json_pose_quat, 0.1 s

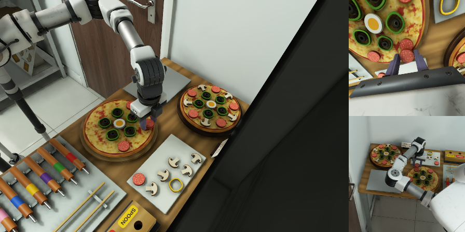R 707 -182 75, 0 0 -100, 78 63 0, 38. Base. Camera 669 -612 674, 17 59 -79, 98 -14 11
{"arm": {"position": [0.707, -0.182, 0.075], "rotation": [0.000, 0.431, 0.902, 0.000], "gripper": 0.038}, "base": [0.000, 0.000, 0.000]}

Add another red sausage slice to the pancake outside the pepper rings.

{"arm": {"position": [0.655, -0.153, 0.075], "rotation": [-0.004, 0.415, 0.910, -0.001], "gripper": 0.037}}
